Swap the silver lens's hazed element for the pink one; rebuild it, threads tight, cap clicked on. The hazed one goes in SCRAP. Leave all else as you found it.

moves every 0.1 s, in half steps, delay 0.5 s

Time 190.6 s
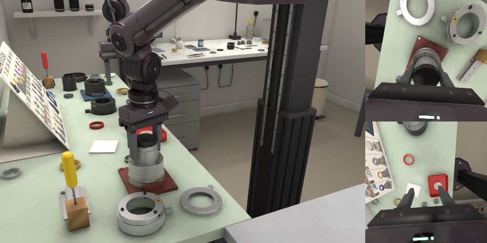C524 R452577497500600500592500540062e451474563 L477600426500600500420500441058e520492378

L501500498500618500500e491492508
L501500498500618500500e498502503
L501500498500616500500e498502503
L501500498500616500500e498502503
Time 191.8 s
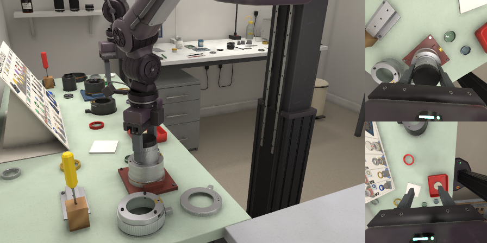C524 R452576497500600500592500540062e451474563 L478600426500600500547500588058e512481382

L503500500502610501500
L503500500502568501500
hold
hold
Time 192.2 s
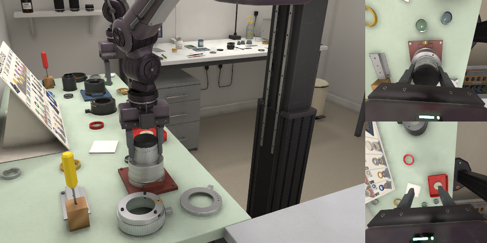C524 R452577497500600500592500540062e451474563 L477600426500600500598500518058e512481382

hold
R503498500 L503500500502500501510
hold
hold
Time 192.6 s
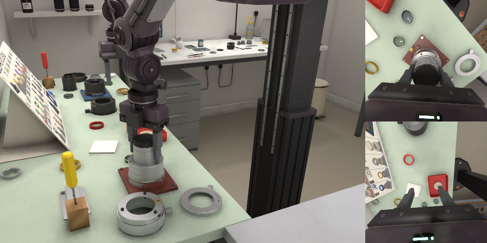C524 R452577497500600500592500540062e451474563 L477600426500600500585500447058e509477384

hold
hold
hold
L502500501500474500500
L502500501500426500500
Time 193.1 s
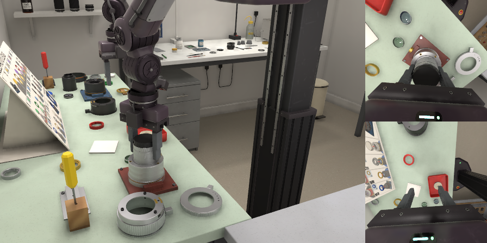C524 R452577497500600500592500540062e451474563 L477600426500600500584500446058e509477385

L501498498500392500500
L501498498500384500500
L503498500500384500500
L503500500500384500500
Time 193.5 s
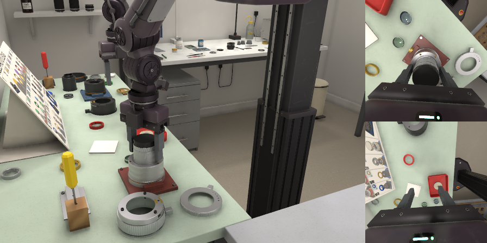C524 R452577497500600500592500540062e452474563 L478600426500600500584500446068e509477384

L503500500500384500500
L503498500500384500500
L503498500500384500500
L503500500500384500500
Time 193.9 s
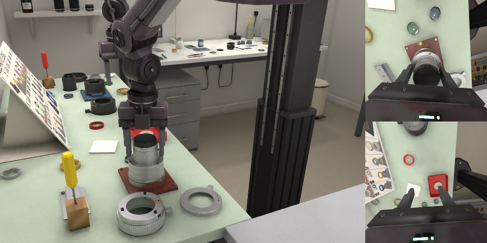C524 R452577497500600500592500540062e452474563 L477600426500600500599500515068e514483381

L502500501500384500500
L503500500500384500500
L503498500498384499500
L502498501498384499500
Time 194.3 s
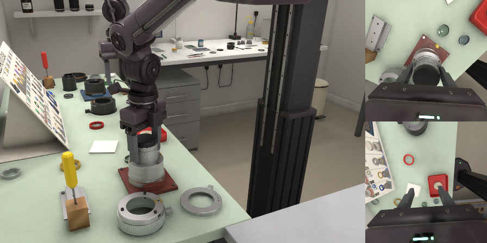C524 R452577497500600500592500540062e452474563 L477600426500600501550499586068e519491378

L502500501500384500500e512522504
L503500500500382500500
L501498498500384500500
L503498500500384500500
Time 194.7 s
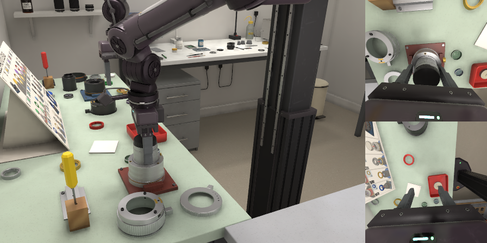C524 R452577497500600500592500540062e452474563 L478600426500600501464499593068e524498377

L503500500500384500500
L502500501500384500500
L502498501498384499500e504516508
L502498501498384499500e495502503
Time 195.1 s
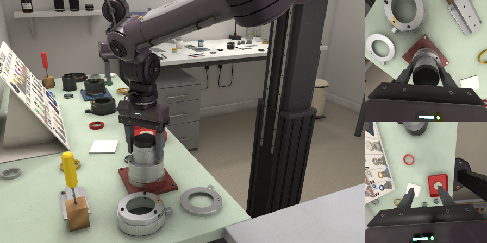C524 R452576497500600500592500540062e451474563 L477600426500600500404500530068e527504378

L501498498500410500472
L503500500500458500500
L504500501500490500500
L502498501
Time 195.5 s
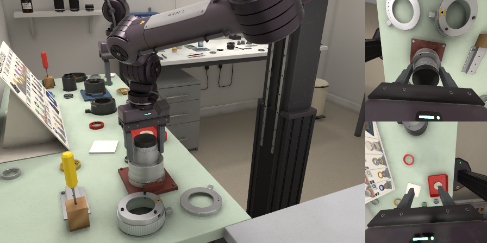C524 R452577497500600500592500540062e451474563 L478600426500600501417500444068e532510379

hold
hold
L500498500500526500500
L500498500499574502500
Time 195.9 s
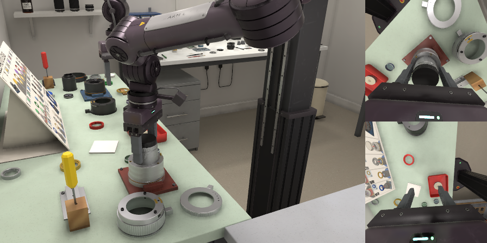C524 R452577497500600500592500540062e451474563 L478600426500600500466500406064e532511380

L500498500500606503500e482474494
L500498500502616501500
L500498500500616500500
L502498501502616501500
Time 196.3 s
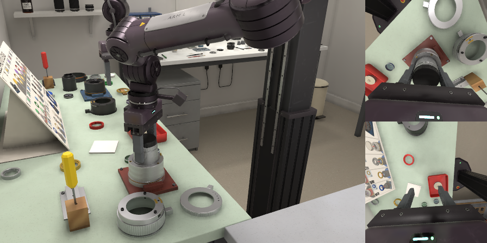C524 R452576497500600500592500540062e452474563 L478600426501600500464500407058e532511380

L502498501502616501500
L503498500500618500500e480470497
L503498500500618500500
L503498500502616501500
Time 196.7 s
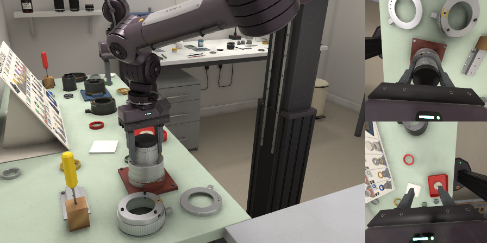C524 R452576497500600500592500540062e451474563 L478600426500600500408500460058e529506379

L503498500502616501500
L503498500500618500500e478466503
L503498500500616500500
L503498500500616500500
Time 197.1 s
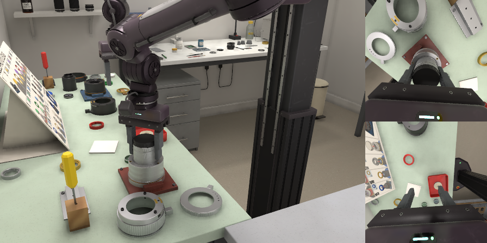C524 R452577497500600500592500540062e451474563 L477600426500600500412500547058e525501378

L503498500500616500500
L503498500500616500500
L503498500500616500500
L503498500500618500500e472460516
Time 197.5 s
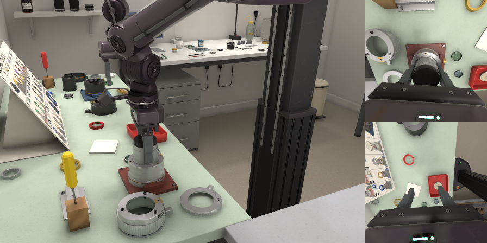C524 R452576497500600500592500540062e451474563 L477600426500600500482500598058e521494378

L503498500500616500500
L503498500500616500500e487482510
L503498500500616500500
L501498498500616500500
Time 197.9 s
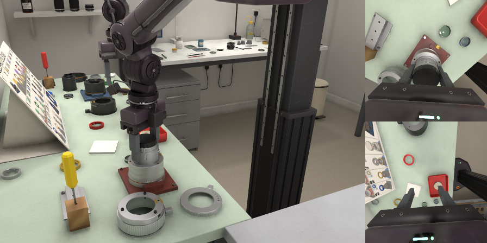C524 R452577497500600500592500540062e452474563 L477600426500600500565500576058e517488379

L501498498500590500500
L501498498500542500500
L501498498500510500500
hold
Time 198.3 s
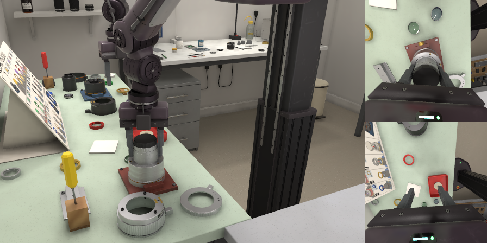C524 R452577497500600500592500540062e451474563 L477600426500600500600500496058e512481382

hold
L501498498500500500510
hold
hold
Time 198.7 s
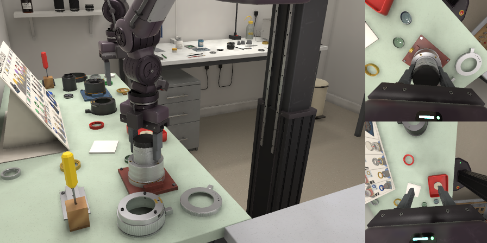C524 R452577497500600500592500540062e451474563 L478600426500600500585500447058e509476385

hold
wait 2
L504498501500474500500
L504498501500426500500
L504500501500394500500
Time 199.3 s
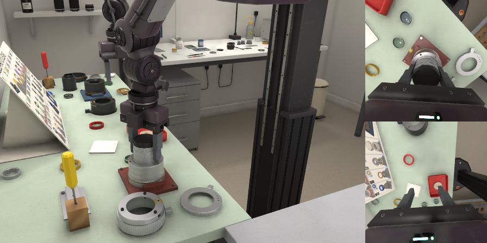C524 R452577497500600500592500540062e451474563 L477600426500600500584500446066e509476385

L504500498500384500500
L503500500500384500500
L501498498500384500500
L501498498500384500500
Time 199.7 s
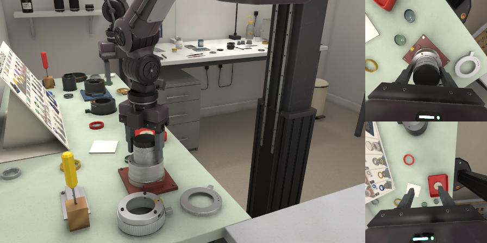C524 R452577497500600500592500540062e451474563 L477600426500600500592500461068e509477384

L502500501500384500500
L502500501500382500500
L503498500500382500500
L503498500500384500500
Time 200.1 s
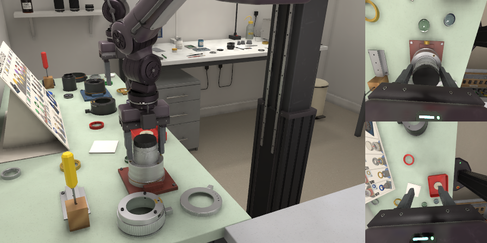C524 R452577497500600500592500540062e451474563 L477600426500600500589500546068e515485380

L503500500500384500500
L503500500500384500500e514526501
L502498501499384502500
L502498501500384500500
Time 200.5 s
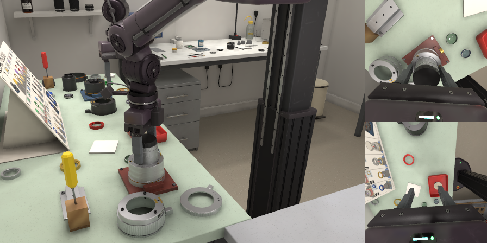C524 R452577497500600500592500540062e451474563 L477600426500600500518500598068e520492378

L503500500500384500500
L503500500500384500500
L502498501500384500500e509522507
L502498501500384500500
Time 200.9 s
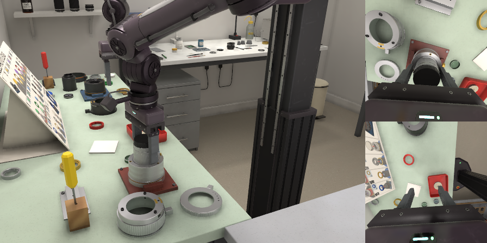C524 R452577497500600500592500540062e451474563 L477600426500600500435500576068e524499378

L502498501500384500500
L503500500500384500500
L503500500500384500500e502510507
L503500500500410500472e493496502
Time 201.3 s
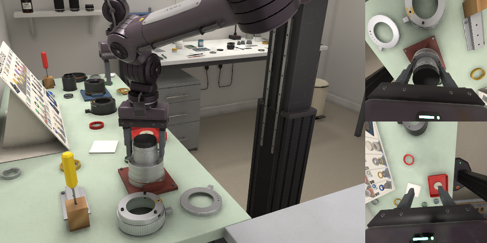C524 R452577497500600500592500540062e452474563 L478600426500600500400500496068e529505378

L500498500500458500500
hold
L503498500
L503498500500500500500
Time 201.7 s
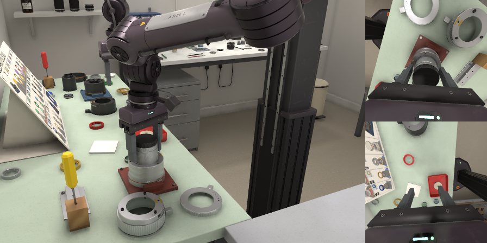C524 R452577497500600500592500540062e452474563 L478600426500600500440500420068e532511380

hold
L504498498500526500500
L503498500500574500500
L503498500500606500500
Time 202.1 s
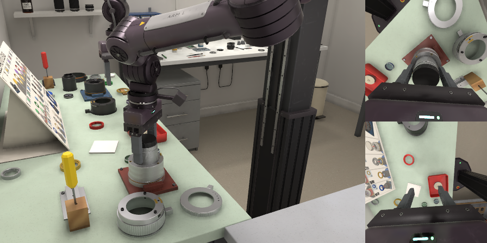C524 R452577497500600500592500540062e451474563 L477600426500600500467500406060e531510380

L504498498500616500500
L504498498500616500500e478470496
L502498497500618500500
L501498498500618500500
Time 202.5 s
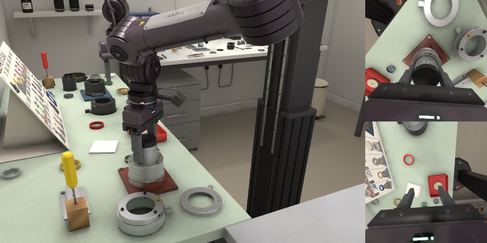C524 R452577497500600500592500540062e451474563 L477600426500600500452500412058e531510380

L501498498500616500500
L501498498500616500500
L501498498500616500500
L501498498500616500500e476466501
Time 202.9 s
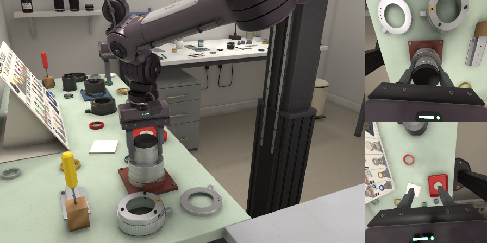C524 R452577497500600500592500540062e451474563 L477600426500600500402500482058e528505378

L501498498500618500500
L501498498500616500500
L501498498500616500500
L500498500500616500500
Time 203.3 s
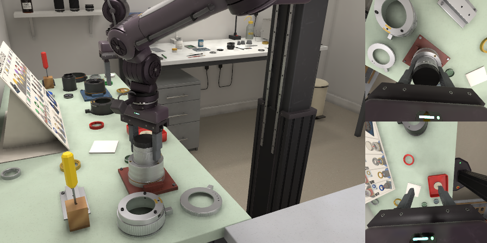C524 R452577497500600500592500540062e451474563 L478600426500600500424500566058e524499378

L500498500500618500500e476466511
L500498500500618500500
L500498500500616500500
L502498501500616500500
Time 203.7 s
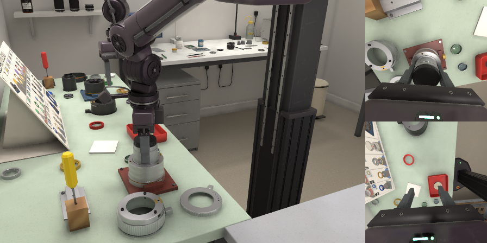C524 R452577497500600500592500540062e451474563 L478600426500600500504500600058e520492378

L502498501500618500500e483478512
L502498501500616500500
L502498501500616500500
L503498500500590500500
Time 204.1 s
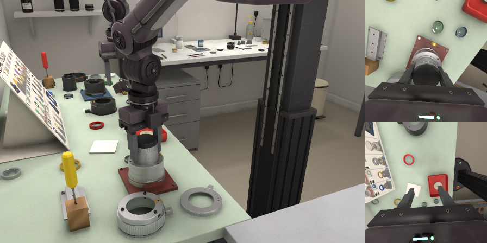C524 R452576497500600500592500540062e451474563 L478600426500600500581500559058e515485380

L503498500500542500500
L503498500500510500500
hold
hold
